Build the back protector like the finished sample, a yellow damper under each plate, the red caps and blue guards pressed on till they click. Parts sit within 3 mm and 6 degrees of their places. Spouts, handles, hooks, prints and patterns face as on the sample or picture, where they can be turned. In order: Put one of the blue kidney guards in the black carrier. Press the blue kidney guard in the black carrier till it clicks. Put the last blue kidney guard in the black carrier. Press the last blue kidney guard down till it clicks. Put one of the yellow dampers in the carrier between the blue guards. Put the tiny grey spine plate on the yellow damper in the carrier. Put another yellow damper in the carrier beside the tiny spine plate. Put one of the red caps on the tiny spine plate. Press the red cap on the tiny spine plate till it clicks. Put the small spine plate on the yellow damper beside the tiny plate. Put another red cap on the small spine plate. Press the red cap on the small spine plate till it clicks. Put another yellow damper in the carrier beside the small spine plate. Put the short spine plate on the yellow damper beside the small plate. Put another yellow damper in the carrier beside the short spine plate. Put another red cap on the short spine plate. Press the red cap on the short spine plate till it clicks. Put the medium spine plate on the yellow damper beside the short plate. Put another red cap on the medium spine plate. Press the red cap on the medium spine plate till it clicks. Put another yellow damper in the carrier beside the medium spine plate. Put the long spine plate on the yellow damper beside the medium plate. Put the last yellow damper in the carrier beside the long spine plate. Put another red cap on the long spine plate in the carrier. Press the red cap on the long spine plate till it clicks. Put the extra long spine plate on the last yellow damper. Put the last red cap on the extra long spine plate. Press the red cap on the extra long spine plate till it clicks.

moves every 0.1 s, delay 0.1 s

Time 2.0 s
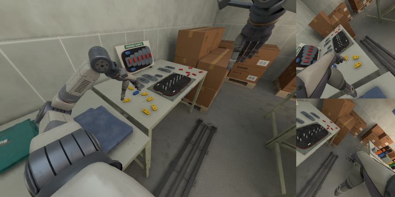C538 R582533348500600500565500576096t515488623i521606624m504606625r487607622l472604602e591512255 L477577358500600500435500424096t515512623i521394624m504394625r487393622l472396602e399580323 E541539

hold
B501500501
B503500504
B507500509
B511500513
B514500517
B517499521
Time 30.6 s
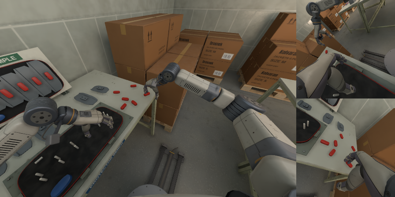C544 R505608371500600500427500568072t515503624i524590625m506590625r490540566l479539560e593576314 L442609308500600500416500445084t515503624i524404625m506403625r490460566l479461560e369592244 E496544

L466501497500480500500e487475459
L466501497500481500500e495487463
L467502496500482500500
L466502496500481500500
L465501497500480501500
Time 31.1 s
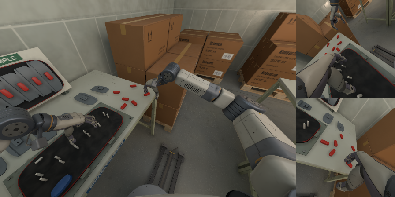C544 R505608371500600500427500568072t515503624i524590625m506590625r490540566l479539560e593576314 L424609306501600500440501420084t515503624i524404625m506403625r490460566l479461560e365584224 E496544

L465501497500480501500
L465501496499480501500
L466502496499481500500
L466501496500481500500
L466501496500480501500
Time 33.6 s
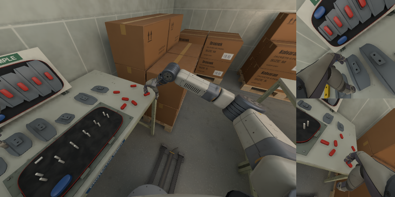C544 R505608371500600500427500568072t515503624i524590625m506590625r490540566l479539560e592576314 L332612296500600500592499462084t515503624i524404625m506403625r490460566l479461560e374598212 E496544

L467501497500481501500
L467501497500481501500
L466501496500481501500
L466501496500481500500
L466501497500481500500
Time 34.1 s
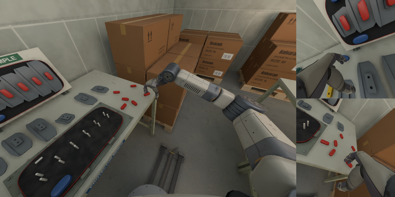C544 R505608371500600500427500568072t515503624i524590625m506590625r490540566l479539560e592576314 L314612294500600500600500496084t515503624i524404625m506403625r490460566l479461560e369592219 E496544

L466501498500481501500e489479517
L466501497500481501500
L467502497500481500500
L467504497500481500500
L468506497500481501500e496483527
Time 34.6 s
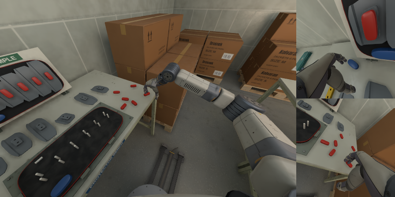C544 R505608371500600500427500568072t515503624i524590625m506590625r490540566l479539560e592576314 L296613293501600500595499531084t515503624i524404625m506403625r490460566l479461560e364581229 E496544

L471507497500483501500
L476511497500484500500
L482518499500484500500
L489516501499489501500
L496508502499495501500
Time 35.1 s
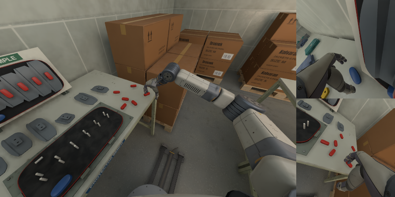C544 R505607371500600500427500568072t515503624i524590625m506590625r490540566l479539560e593576314 L283619291501600500581499559084t515503624i524404625m506403625r490460566l479461560e364577247 E496544

hold
hold
hold
hold
hold
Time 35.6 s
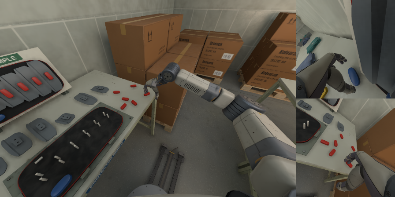C544 R505608371500600500427500568072t515503624i524590625m506590625r490540566l479539560e592576314 L282620291500600500579500561084t515503624i524404625m506403625r490460566l479461560e365578251 E496544

L501501501
hold
hold
L500498500500501500500
L501491500501505500500
L503483500501511500500
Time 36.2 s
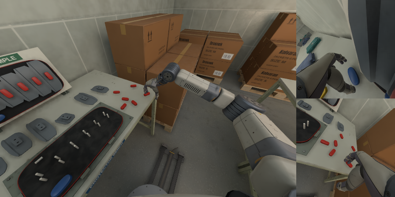C544 R505608371500600500427500568072t515503624i524590625m506590625r490540566l479539560e593576314 L282621291500600500580500560084t515503624i524404625m506403625r490460566l479461560e365578251 E496544

L509482500500515500500
L516486501500518500500
L520491503500519499500e496498465
L521494504500519499500e500505472
L522497503500519500500e503512475
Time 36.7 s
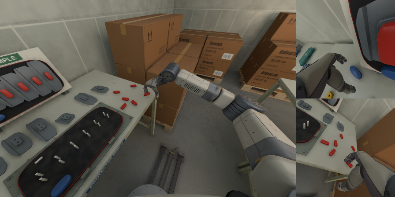C544 R505607371500600500427500568072t515503624i524590625m506590625r490540566l479539560e592576314 L288613292500600500593500536084t515503624i524404625m506403625r490460566l479461560e362576235 E496544

L522498502500519500500
L522498502500520500500
L522498502500519499500
L523499502500519499500
L523498502500520500500
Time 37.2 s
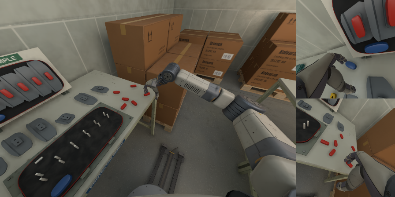C544 R505608371500600500427500568072t515503624i524590625m506590625r490540566l479539560e593576314 L300612294500600500600500501084t515503624i524404625m506403625r490460566l479461560e365584223 E496544

L522498502500520500500
L522498502500519500500
L522499503500519499500
L523498503500520499500
L523498503500520500500
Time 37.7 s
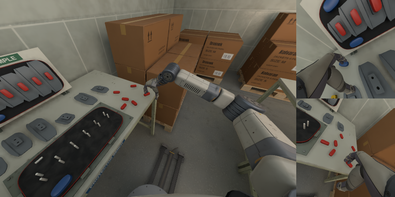C544 R505608371500600500427500568072t515503624i524590625m506590625r490540566l479539560e592576314 L312611295500600500594500466084t515503624i524404625m506403625r490460566l479461560e369592216 E496544

L522498502500519500500e505506489
L522498502500519500500e505505490
L523499503500519499500e505505491
L523498503500519499500
L523498503500520500500
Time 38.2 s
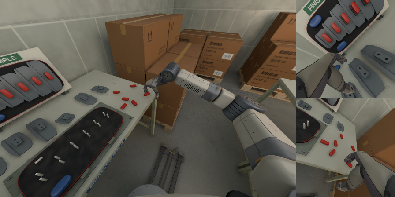C544 R505607371500600500427500568072t515503624i524590625m506590625r490540566l479539560e593576314 L325609297500600500576500434084t515503624i524404625m506403625r490460566l479461560e373595211 E496544

L522498503501520500500
L522499503500519499500
L522498502500518499500
L521498502500518500500
L513499501500512500500
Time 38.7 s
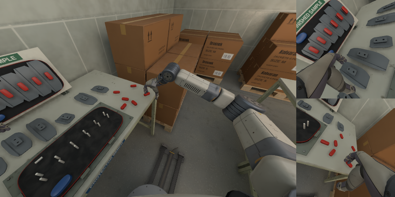C544 R505608371500600500427500568072t515503624i524590625m506590625r490540566l479539560e593576314 L337608298500600500548500412084t515503624i524404625m506403625r490460566l479461560e375597209 E496544

L505500501
hold
hold
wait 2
L500499500
L500499499
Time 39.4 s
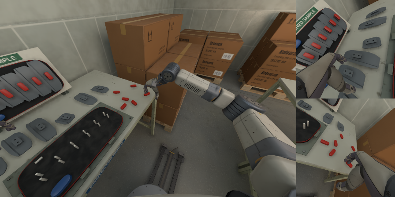C544 R505608371500600500427500568072t515503624i524590625m506590625r490540566l479539560e592576314 L340608298500600500538500408084t515503624i524404625m506403625r490460566l479461560e375598208 E496544

hold
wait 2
B497502498
B487508495
L499500499 B475516492
B466521490
